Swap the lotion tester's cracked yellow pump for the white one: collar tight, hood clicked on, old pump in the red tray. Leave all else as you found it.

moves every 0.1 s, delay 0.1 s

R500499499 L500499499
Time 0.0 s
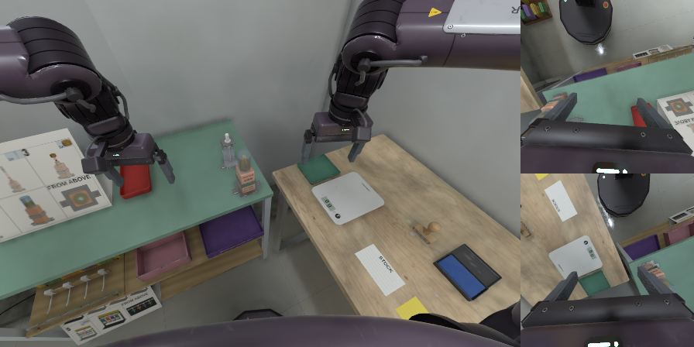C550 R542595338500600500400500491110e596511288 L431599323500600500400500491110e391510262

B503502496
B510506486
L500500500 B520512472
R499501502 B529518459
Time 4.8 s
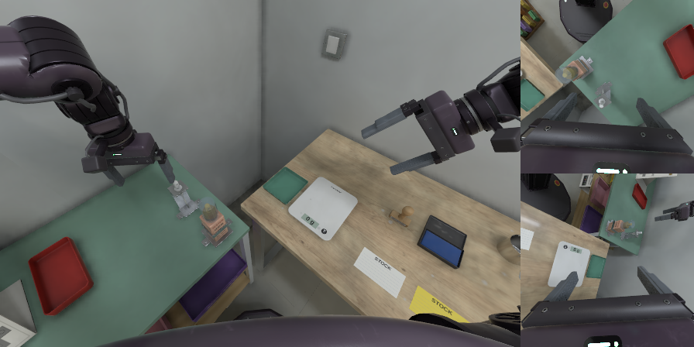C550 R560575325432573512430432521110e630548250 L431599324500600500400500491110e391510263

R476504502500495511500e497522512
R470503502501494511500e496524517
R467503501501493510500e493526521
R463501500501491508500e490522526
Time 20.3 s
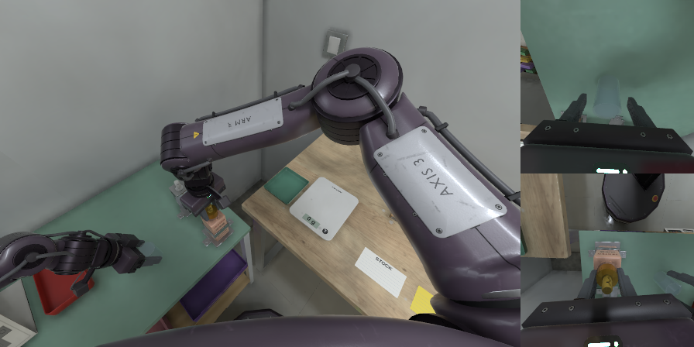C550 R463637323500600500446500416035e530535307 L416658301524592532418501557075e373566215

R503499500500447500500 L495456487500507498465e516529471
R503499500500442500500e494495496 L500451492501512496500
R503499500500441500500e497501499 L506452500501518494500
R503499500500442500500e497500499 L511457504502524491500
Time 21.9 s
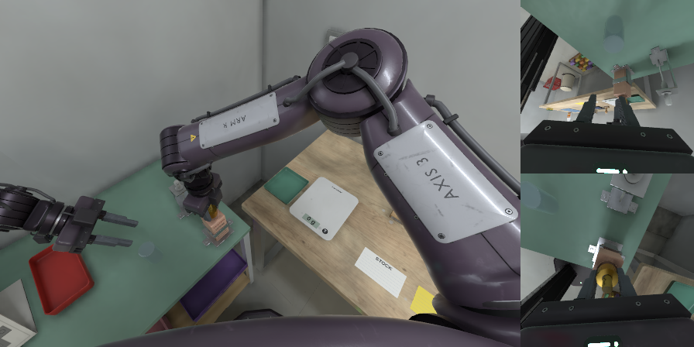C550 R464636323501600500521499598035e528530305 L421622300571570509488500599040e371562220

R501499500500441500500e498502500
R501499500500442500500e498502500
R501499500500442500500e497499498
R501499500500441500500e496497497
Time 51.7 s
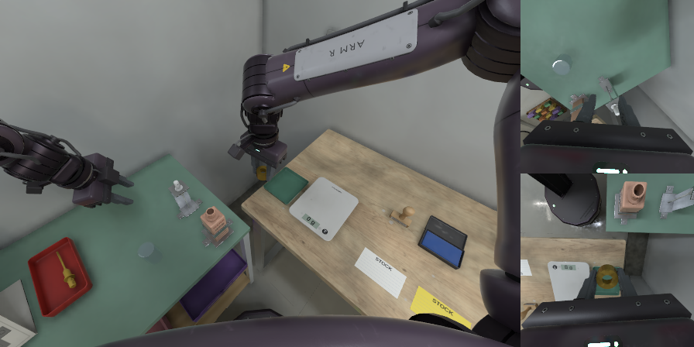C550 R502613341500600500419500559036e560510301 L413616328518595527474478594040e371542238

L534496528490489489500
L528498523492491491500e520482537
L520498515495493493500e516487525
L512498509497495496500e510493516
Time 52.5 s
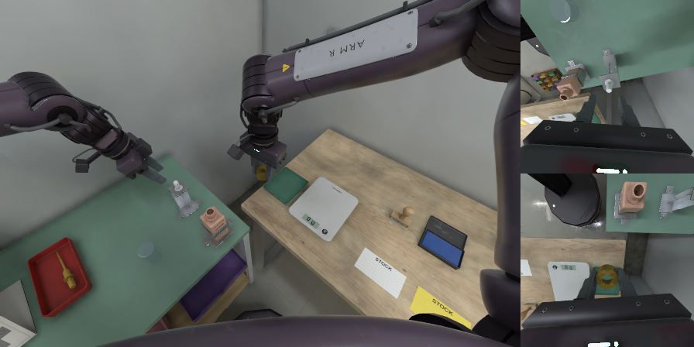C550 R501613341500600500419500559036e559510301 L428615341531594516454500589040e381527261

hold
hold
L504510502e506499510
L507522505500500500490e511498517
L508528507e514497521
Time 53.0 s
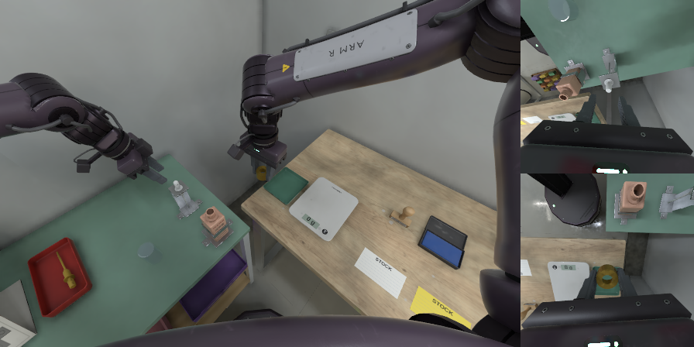C550 R501613341500600500419500559036e559510301 L429617342531594516454500589040e382527263

L509528506e513501521
L509523504
L507518502
L505512500
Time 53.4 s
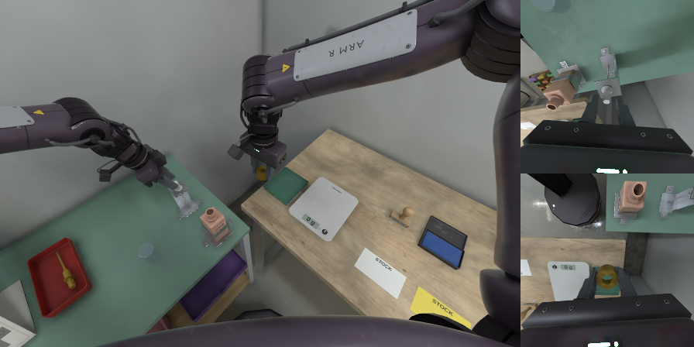C550 R501613341500600500419500559036e559510301 L432629345531594515455501589030e387527270

L504508500
hold
hold
L501499499500500500470
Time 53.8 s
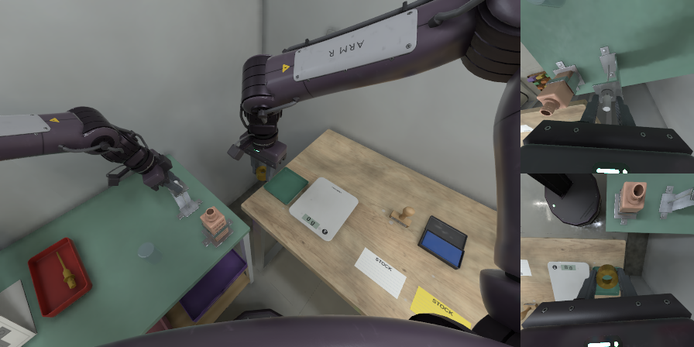C550 R501613341500600500419500559036e559510301 L434633346531594515454500589030e388529272

hold
hold
hold
hold
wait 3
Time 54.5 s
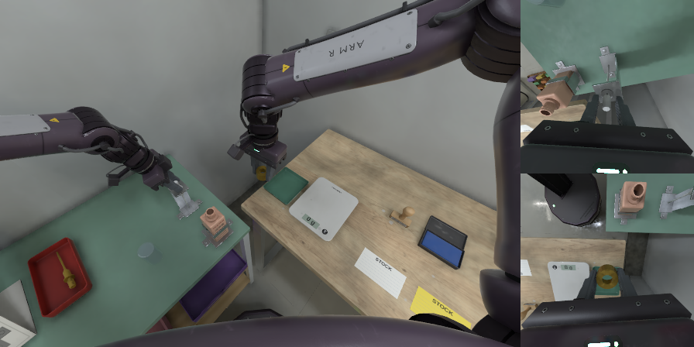C550 R501613341500600500419500559036e559510301 L434633346531594515454500589028e388529272

hold
hold
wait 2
L501487499
L501475499
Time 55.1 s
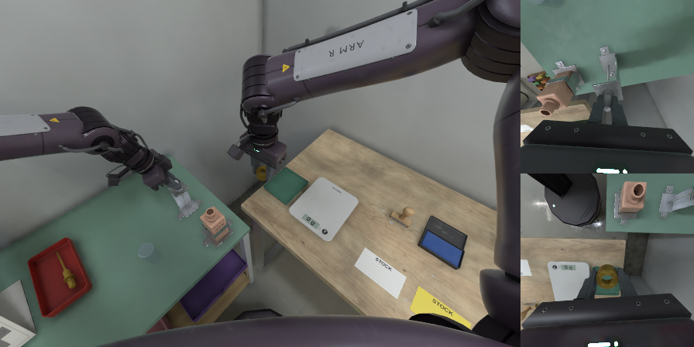C550 R501613341500600500419500559036e559510301 L434633346531594515454500589013e388529272

L501466498
L501461498
L501455499
L501451499
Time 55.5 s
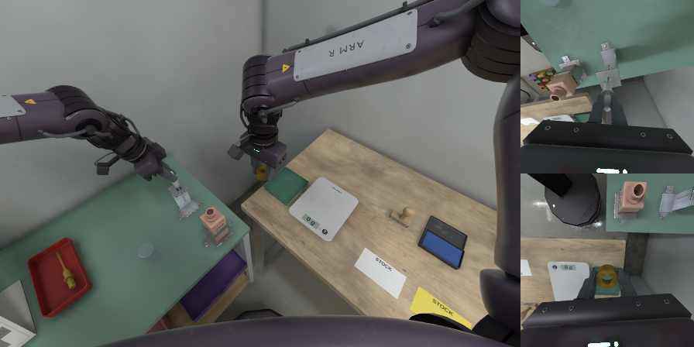C550 R501613341500600500419500559036e559510301 L433620345531594516454500589013e387523268

L502449499
L504451498
L513460490
L524471481
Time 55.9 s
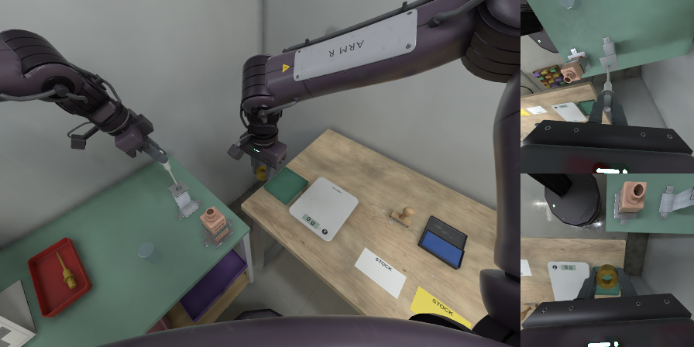C550 R501613341500600500419500559036e559510301 L434598345531594516454500589013e388515262

L534484474
L539494469
L541499468500500500500e499501500
L540500469
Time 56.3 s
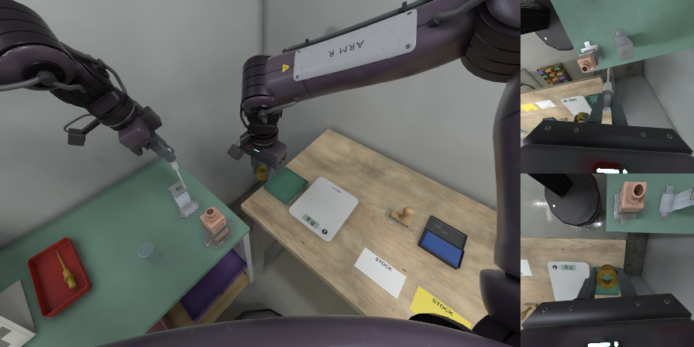C550 R501613341500600500419500559036e559510301 L447590335531594516454500589013e388512258

L534504473
L528507478
L517510487
L507511494
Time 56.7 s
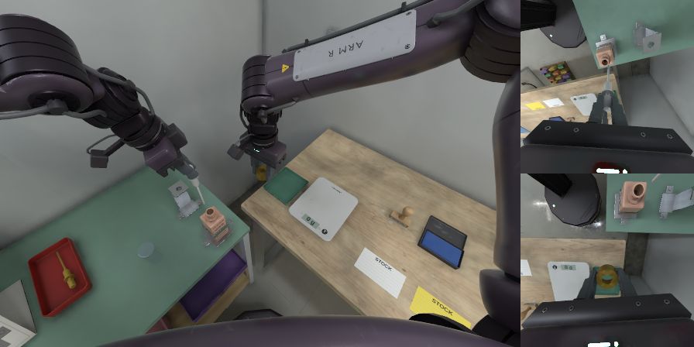C550 R501613341500600500419500559036e559510301 L462592324530594516454500589013e388512259

L502507498
hold
hold
hold
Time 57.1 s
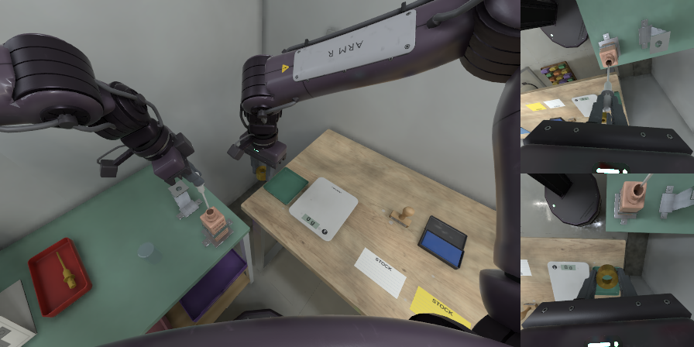C550 R501613341500600500419500559036e559510301 L464595323531594516454500589013e389512260

L502510499
L501523500
L501534500
L501540499
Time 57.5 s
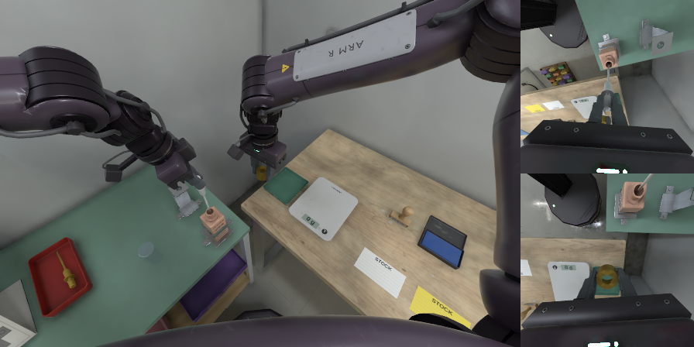C550 R501613341500600500419500559036e559510302 L464600323531594515454500589013e389514262

L501540498e501517517
L501536498
L500528499
L500521499
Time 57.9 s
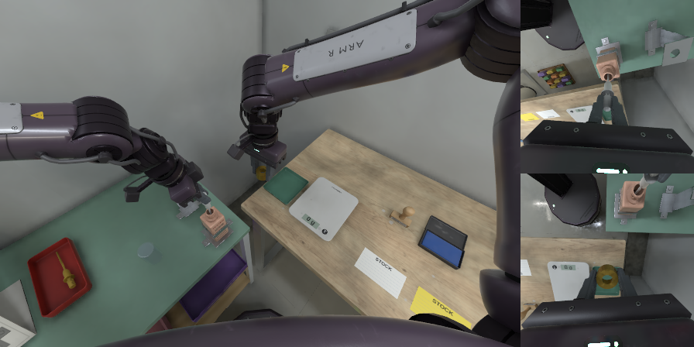C550 R501613341500600500419500559036e559510301 L464618323531594515454501589013e389520269

L501518499
L501517499
L501515499
L501512499
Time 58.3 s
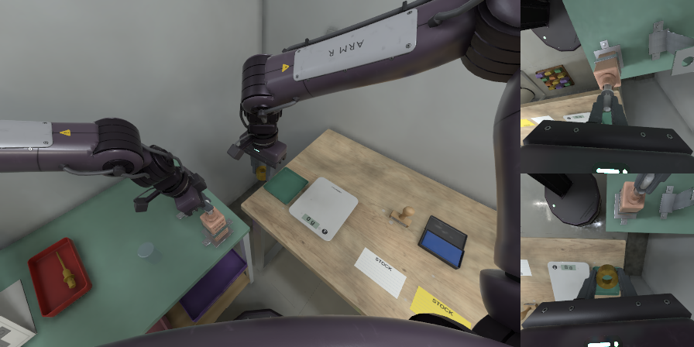C550 R501613341500600500419500559036e559510301 L464627323531594515454500589013e390523273

L501506498
hold
hold
L501500499500500500519
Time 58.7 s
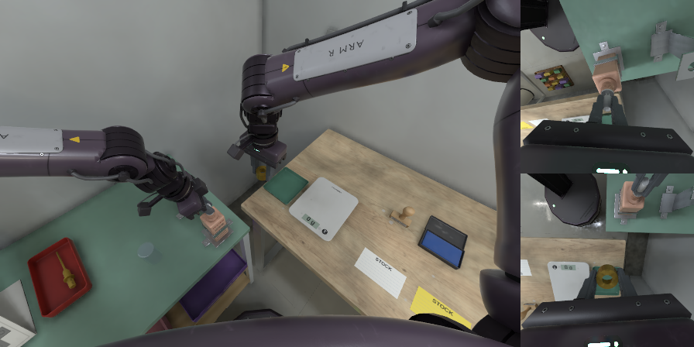C550 R501613341500600500419500559036e559510301 L464630323531594516454500589013e391525274

hold
hold
hold
hold
hold
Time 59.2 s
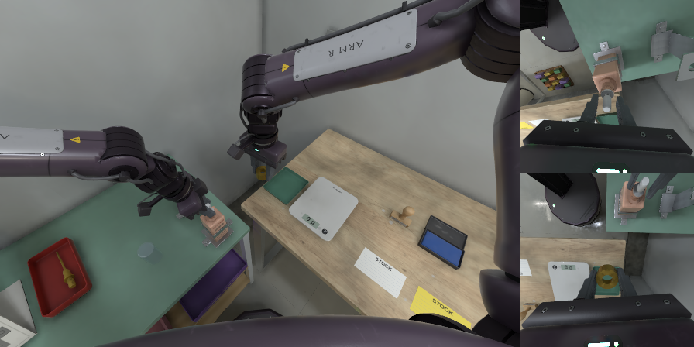C550 R501613341500600500419500559036e559510301 L464630323531594516454500589032e391525274

R500499498 L500496498
R491499494500497500500 L497485497
R480498489500493500500 L491473494500500500540
R469498483500489500500 L482466489500500500540
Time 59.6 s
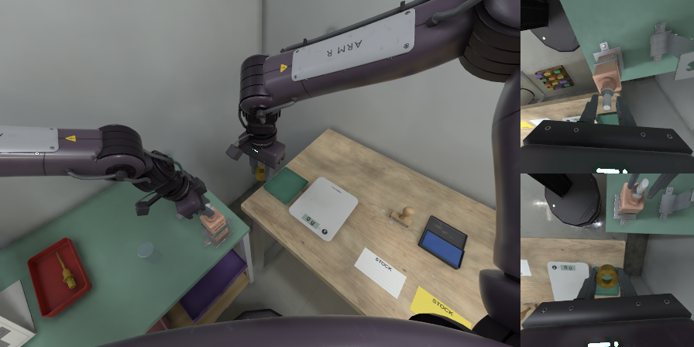C550 R499613340500600500418500557036e557510301 L463628322531594516454500589032e389524272

R461497480500486500500 L472468485500500500540
R458497478501485500500 L463480482500500500540
R458498479501485501500 L456495479500500501535e473522457
R459498480500485501500 L454508478
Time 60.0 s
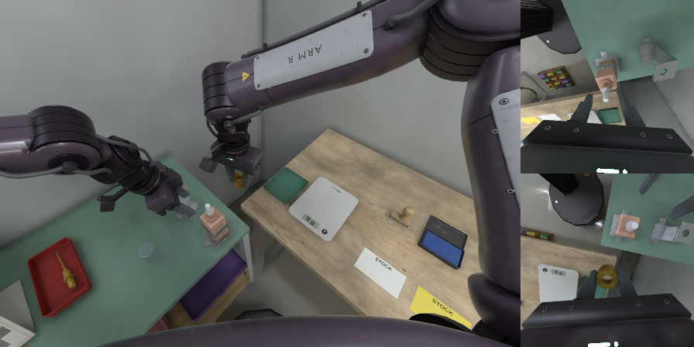C550 R483612332501600500408500540036e546510300 L451615317531594516454500589059e380523255

R461499481499485501500 L456516478
R469505484500488500500 L458522479
R478511488500492500500 L460526480
R489513493500495501500 L463531481
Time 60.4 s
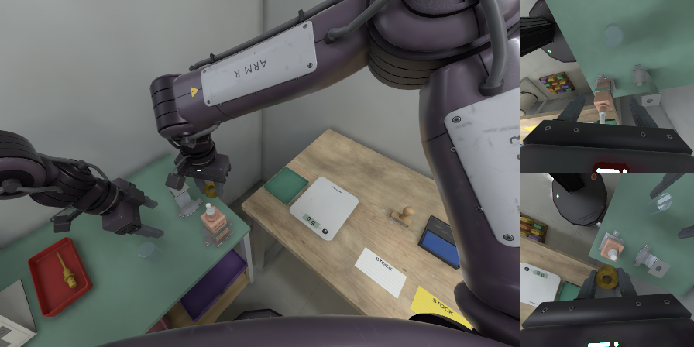C550 R467613325500600500402500520036e533511297 L432621308531594516454500589080e371541235

R498511497 L466534482e503556467
R502506499 L471532483e506538473
L476528485499500501500e505518481
L482521489e503507490
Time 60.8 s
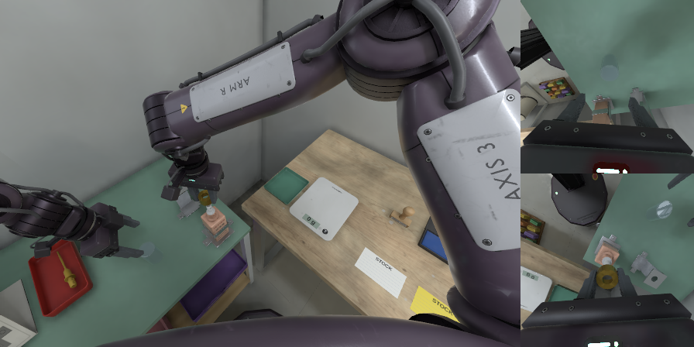C550 R463618323500600500401500515036e530514298 L417635301531594516454500589080e372565220

L489513494e501502494
L495506497e500499498
hold
hold
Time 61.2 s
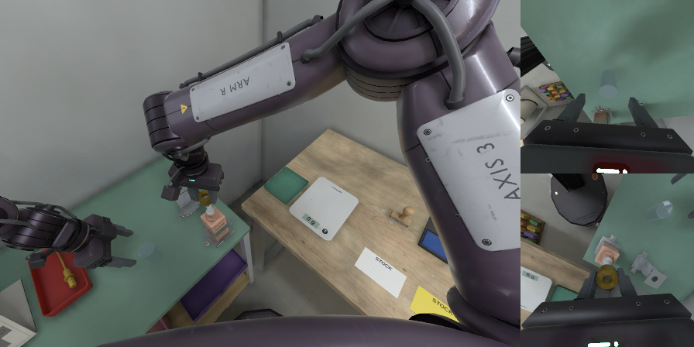C550 R463618323500600500401500515036e530514298 L411642298531594516455500589080e373568216

hold
R501510498
R501521498
R501523499
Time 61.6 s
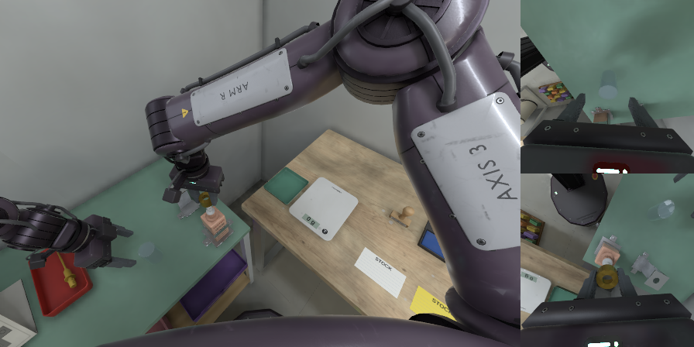C550 R463621323500600500401500515036e529515299 L411642298531594516454500589080e373568216

R501520499
R501519499
R501518499
R502516498
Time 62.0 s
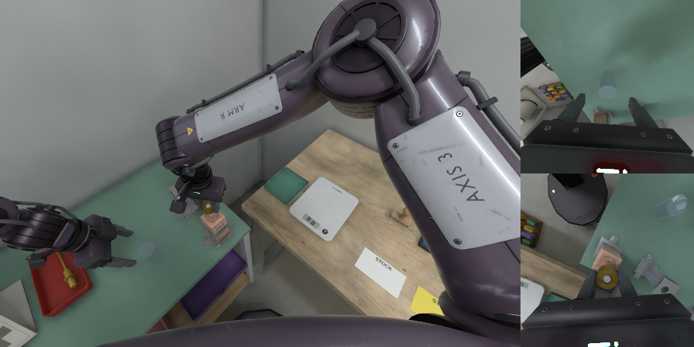C550 R463631323500600500401500515036e527521301 L411642298531594516454500589080e373568216

R502512499 L501499498
R501506499
hold
hold
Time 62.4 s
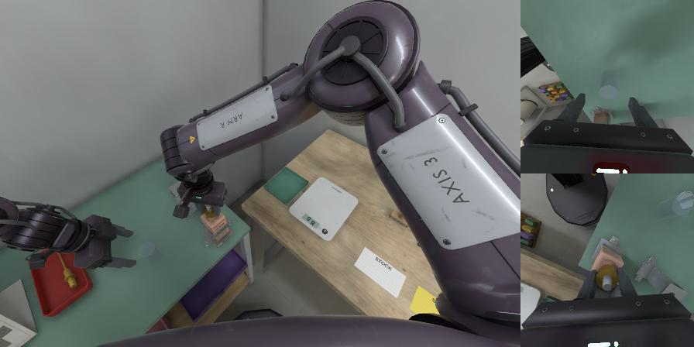C550 R463635323500600500401500515036e526524302 L411642298531594516454500589080e373568216

hold
R501502500500525500500
R501502500500550500500e508527514
R501502500500558500500
R502502499500559500500
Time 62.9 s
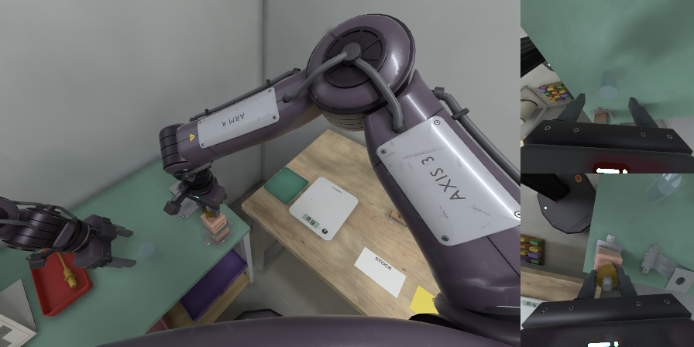C550 R463634323500600501413500550036e528528305 L411642298531594516454500589080e373568217

R502502499500559500500
R502502499500559500500
R502502499500560500500e501517504
R502503499500559500500
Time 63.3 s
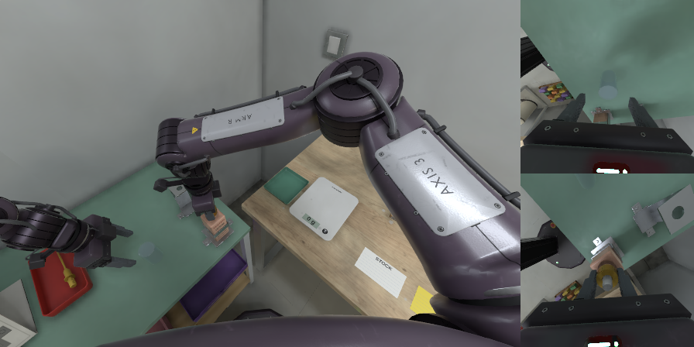C550 R463634323500600501485500599036e531537308 L411642298531594516454500589080e373568216

R502503499500559500500e501515503
R502503498500559500500e500506501
R502503498500559500500e499502500
R502503498500559500500e498505500
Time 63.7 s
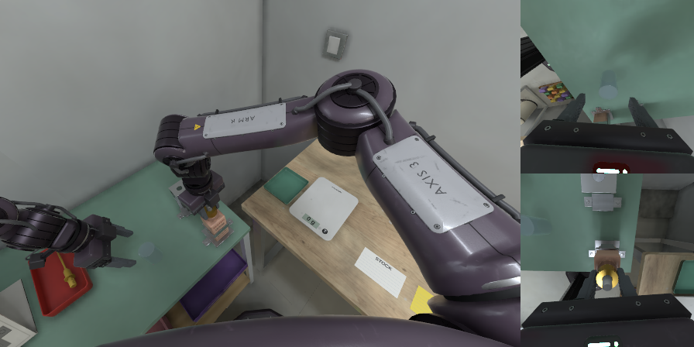C550 R463635323500600500568500573036e532541309 L411642298531594516454500589080e373568216

R502503498500559500500e498505500
R502503498500559500500e499503500
R501503498500559500500e499503500
R501503498500559500500e497501499
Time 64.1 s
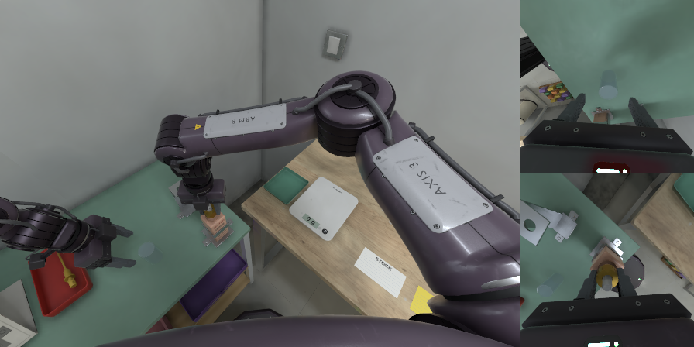C550 R463635323500600500600500493036e532542310 L411642298531594516454500589080e373568216

R501502498500559500500e497501499
R501502498500559500500e499503500
R501502498500559501500e498503500
R501502498500559500500e498504500
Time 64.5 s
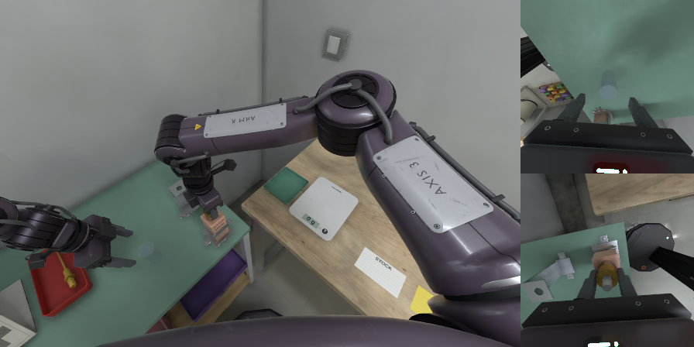C550 R463635323500600500556500417036e532542310 L411642298531594516454500589080e373568216

R501503499500559500500e498505500
R500503499500559500500e497501499
R500503499500560500500e497501499
R501503499500555500511e499503500
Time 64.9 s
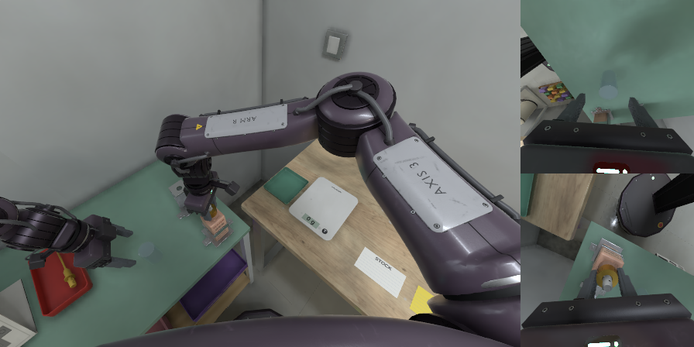C550 R463635323500600500471500404036e532542310 L411642298531594516454500589080e372568216

R501502499500534500500
R501502499501512500500
hold
R501500499500500500500
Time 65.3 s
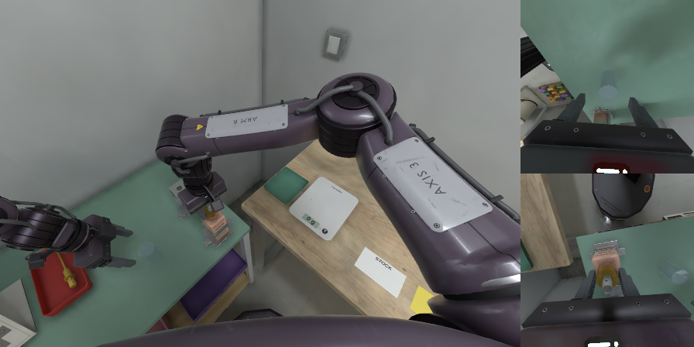C550 R463635323500600500426500433047e533543310 L411642298531594516454500589080e373568216

hold
R502499498500496500500
R502499499500475500500
R501499499500453500500e492486495
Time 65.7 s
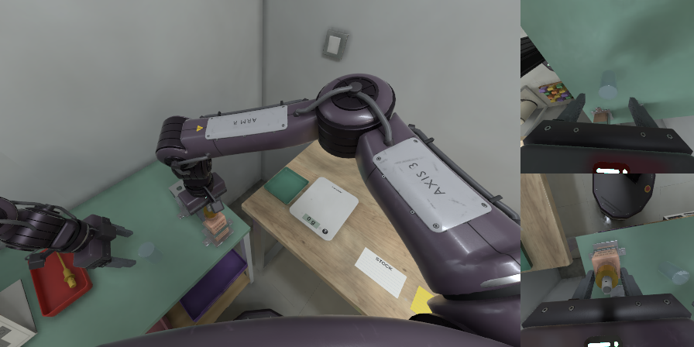C550 R463636323500600500428500431047e533543310 L411642298531594516454500589080e373568216

R500499499500444500500
R501499499500442500500
R502499499500441501500e492483493
R502499499500442501500
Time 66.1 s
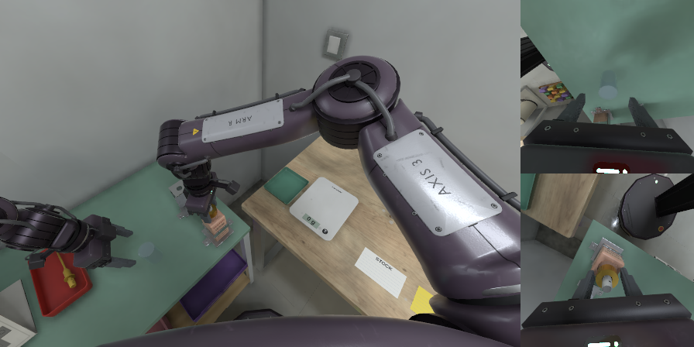C550 R463636323500600500499500400047e531536308 L411642298531594516454500589080e373568216

R501499499500442500500
R501499499500442500500e491490493
R501499498500442500500e497498498
R502499499500442500500e499502500
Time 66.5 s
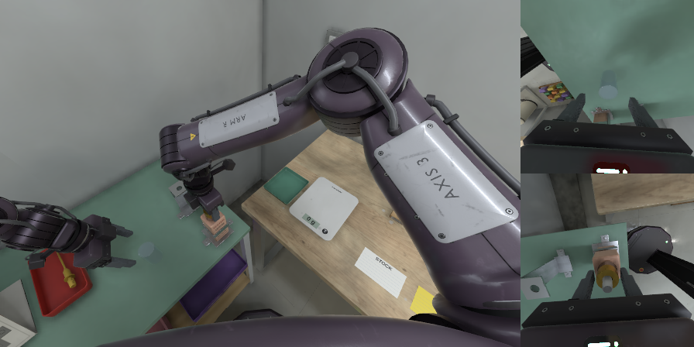C550 R463636323500600499578499437047e528529304 L411642298531594516454500589080e373568216

R502500500500441501500e498502500
R501499499500441501500e498502500
R501499499500442500500e496502499
R501499499500442500500e497501499
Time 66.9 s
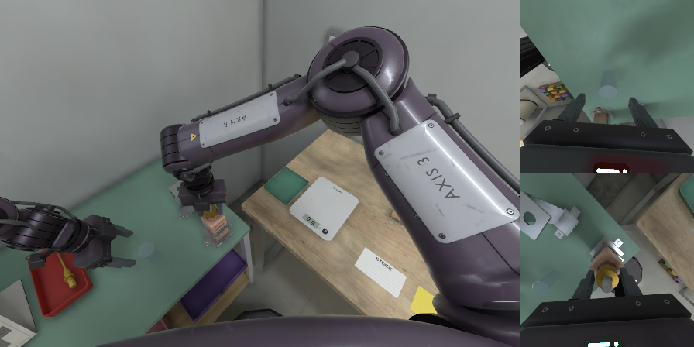C550 R463636323500600499598500522047e528529305 L411642298531594516454500589080e373568216

R501499499500442500500e498501499
R501500499500442501500e498500499
R502500499500441501500e498501500
R502499499500441500500e499502500
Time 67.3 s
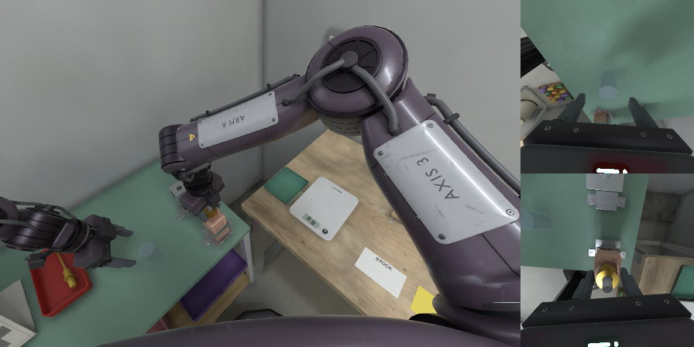C550 R463636323500600500544500590047e528529304 L411642298531594516454500589080e373568216

R501499499500442500500e498503500
R501499499500442500500e498502500
R501499499500442500500e499501500
R501500499500442500500e497499498
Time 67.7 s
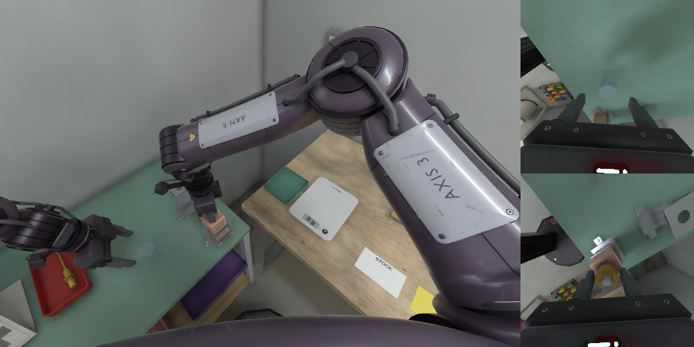C550 R463636323501600500457500590047e528529304 L411642298531594516454500589080e373568216

R501500499500442501500
R501499499500445500460
R501499498500466500460
R502499498500489500460
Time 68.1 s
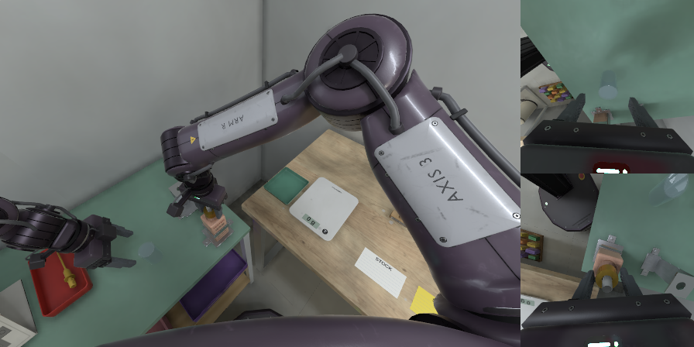C550 R463636323500600500403500525047e526526302 L411642298531594516454500589080e373568216

R502499499500499500460
R501499500500500500490
R501499500500500500490
R501499500500501500490
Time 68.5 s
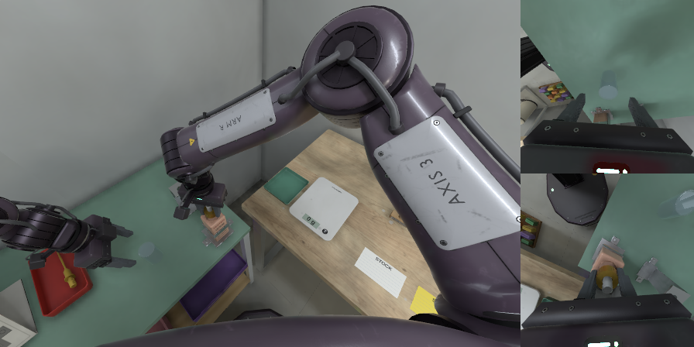C550 R463636323500600500401500515035e525525302 L411642298531594516454500589080e373568216

hold
hold
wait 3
R501499500500525500500 L505511503
R501499500500550500500e510525514 L509524506500500500484
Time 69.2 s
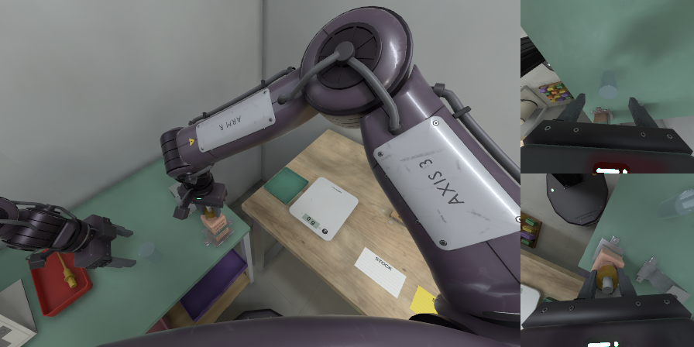C550 R463636323500600500401500516035e525525302 L411642298531594516454500589080e373568216

R501499500500558500500 L510532507
R502499500500558500500 L510533507e494447548
R502499499501558500500 L508528504e501453551
R502499499501559500500 L510522502e505474542
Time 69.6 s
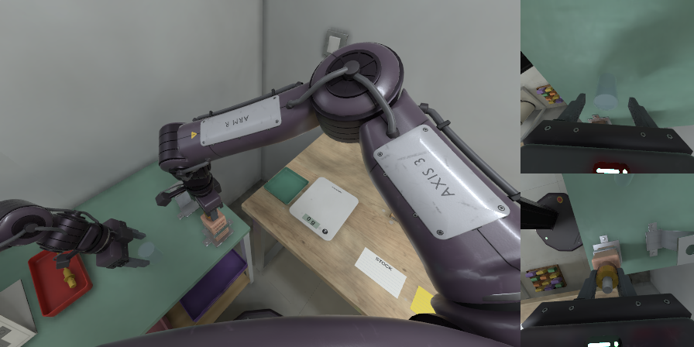C550 R463636323500600500444500583035e530534307 L415655301530594515454500589072e370551230

R502499499500559500500 L508515502e504488527
R502499499500558500500 L506510500501500500460e503496517
R502499499500558500500e499509501 L503504499501500500460e502498509
R502499498500559500500e497500499 L502500499501500500460
